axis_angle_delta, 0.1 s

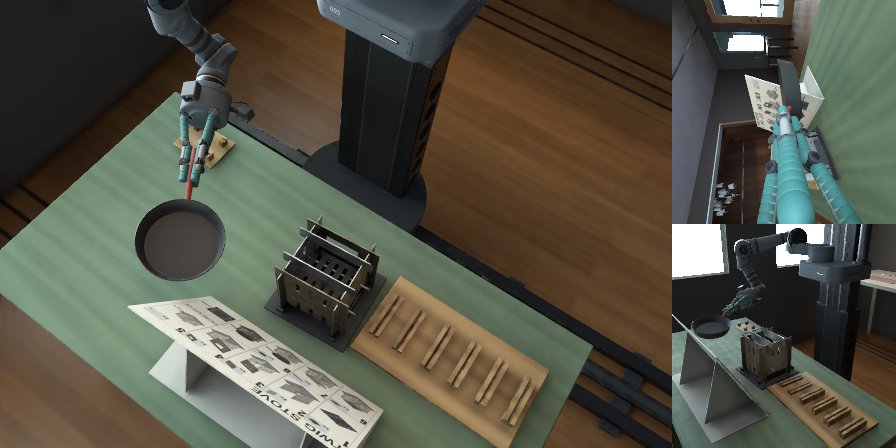R 562 -84 935, 86 49 -11, 26 -62 -74, 14. Base. Camera 970 512 1960, -42 -26 -87, -57 82 3

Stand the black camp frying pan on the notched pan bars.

position: -0.4 2.3 2.4; rotation: 0.43 -0.14 0.89 7.9; gripper: 0.0
base: 0.0 0.0 0.0
